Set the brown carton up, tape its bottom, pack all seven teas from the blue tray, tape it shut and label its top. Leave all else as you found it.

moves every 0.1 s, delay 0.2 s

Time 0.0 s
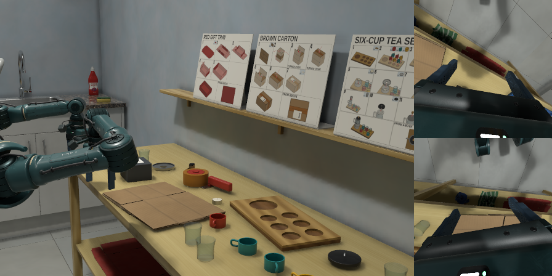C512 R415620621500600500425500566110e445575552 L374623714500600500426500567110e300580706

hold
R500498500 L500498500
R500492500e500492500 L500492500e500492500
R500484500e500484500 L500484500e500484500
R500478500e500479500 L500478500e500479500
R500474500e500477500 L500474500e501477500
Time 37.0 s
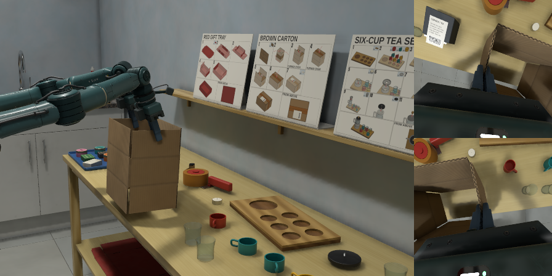C512 R461586635526595518558500419003e410548560 L435585692519597516558502419003e353554697

R492507499502471500500 L495506496502470497500
R494505500501471501500 L497504497502470497500
R495504502500471501500 L498503498501471497500
R495503502500471502500 L500502498501471497500e509493490
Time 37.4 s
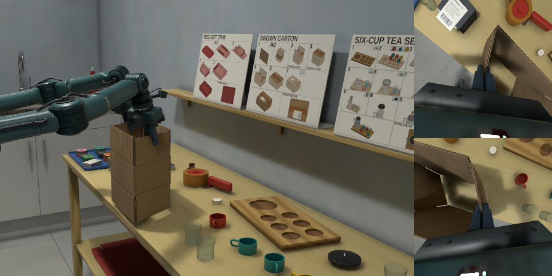C512 R458589634519593531587499450003e414552550 L431588691513596526586502450003e354555697

R496503503499475502500 L501502498502474498500e508487489
R499502505500491502500 L506501502501492498497e503487494
R503501507501511502497 L511501505500512498497
R506501507501521502500 L513501505499522498500
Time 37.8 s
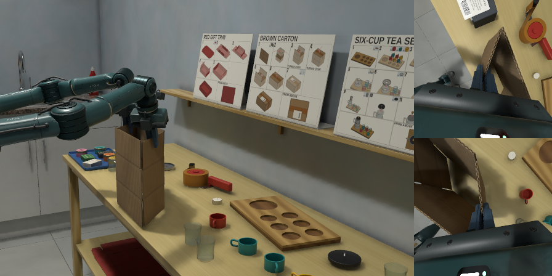C512 R458591634507593536599498486006e414554552 L430590690502595530599502488006e357551693

R507501506500523503500 L513501505499525498500
R509501506500526502500 L513501503499526498500
R509501506500527501500 L512500503500526498500
R510501506501527501500 L512500503500526499497
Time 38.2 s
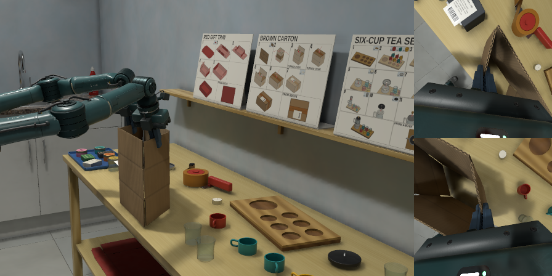C512 R461591636516593533592499460003e413553554 L434590693511595528592501460003e356551694

R510501506501527501500 L512501503499527499500
R510500505501527501500 L511502503499527499500
R509500505500526500500 L510502503499525499500
R507504503500520500500 L508504502499518500500
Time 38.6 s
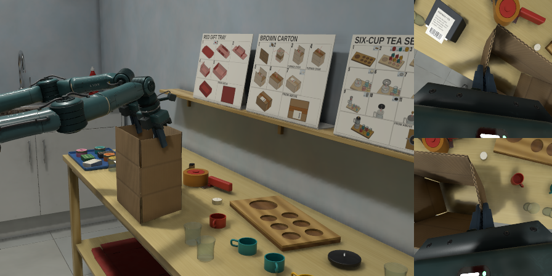C512 R466592638526593525570500429003e411552561 L439590694521595522570501428003e354553696

R504507502501512500500 L505507501499511500500
R502505500501506500500 L502507499
R501503500
hold
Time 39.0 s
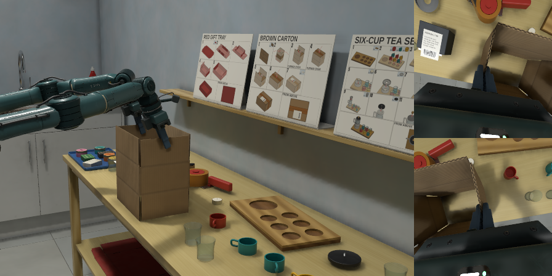C512 R468593639533593518548500412003e407552569 L442591696527595516547501412003e354554697

hold
R501501500500500500500 L501501500500500500500
hold
hold
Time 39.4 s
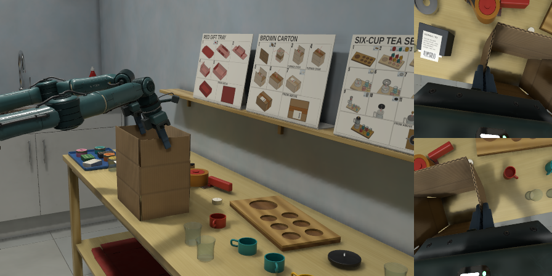C512 R468593639533593517547500412003e407552569 L442591696528595516546501411003e353554697

hold
R500500500 L500500500500500500500
hold
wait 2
R500500500500500500540 L500500500500500500540
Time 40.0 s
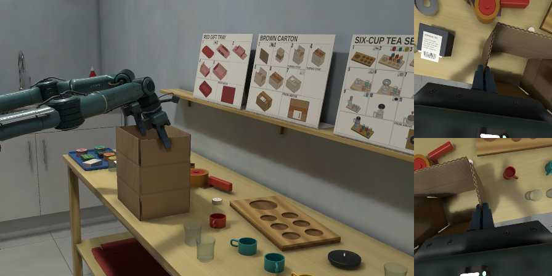C512 R468593639533593517547500412003e407552569 L442591696528595516546502411003e353554697

R500500500500500500540 L500500500500500500540
R500500500500500500540 L500500500500500500540
R500500500500500500538 L500500500500500500539
hold
hold
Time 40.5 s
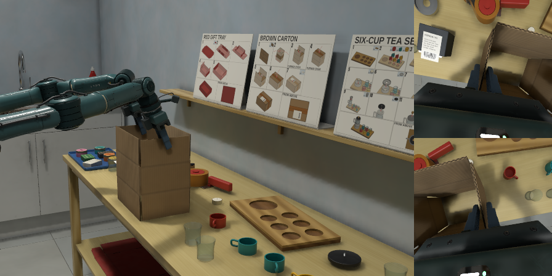C512 R468593639533593517547499412022e407552569 L442591696528595516546502411020e353554697

hold
hold
L500500500500500500515
R504501502506502501500 L504503499499500499500
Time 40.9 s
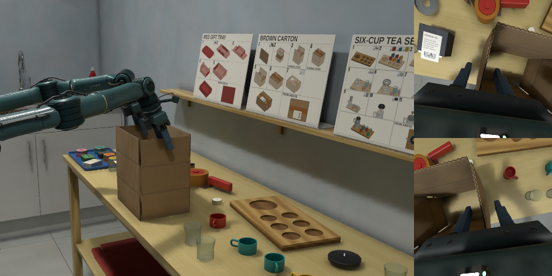C512 R468593639533593517547499412051e407552569 L442591696528595516546502411050e353554697

R508502505514503502505 L511508497500500497521
R512503506520504502500 L517510495501501496500
R513501507522503502500 L518508495502501495521
R512499507522503502500 L517505496503501494500
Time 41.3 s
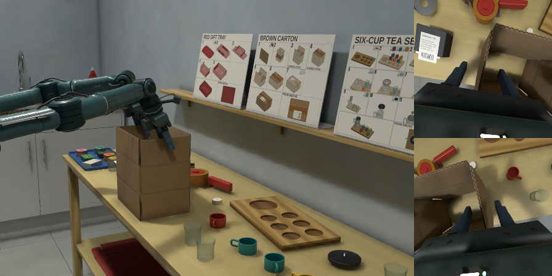C512 R470593641532591525545509411056e409553565 L444592695530594516546500411074e354555696

R511498507522503501504 L516504497503501494521
R512498506522503501500 L517504496503501495500
R513498506522503502500 L517505496503501495500
R509499504516503501500 L513504496502501496500
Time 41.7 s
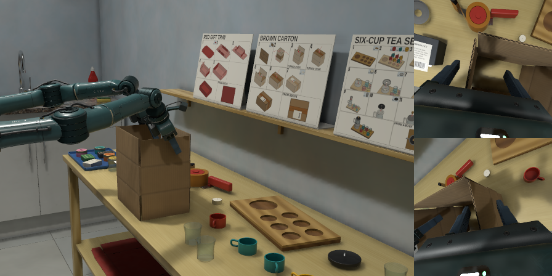C512 R476593644532577555539542418060e415561552 L452595693538591519544500410108e358557693

R503499502508501500500
R500499501
R500500500500500500500 L500499500
hold
